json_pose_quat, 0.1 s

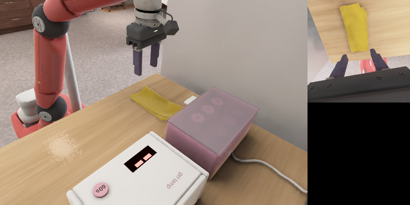R 434 168 873, 0 0 -100, 9 -100 0, 60. Camera 788 -204 1147, -51 60 -62, 73 68 7
{"arm": {"position": [0.434, 0.168, 0.873], "rotation": [0.000, -0.999, -0.047, -0.002], "gripper": 0.060}}

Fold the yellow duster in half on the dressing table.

{"arm": {"position": [0.463, 0.165, 0.862], "rotation": [0.002, -0.998, -0.038, -0.054], "gripper": 0.020}}
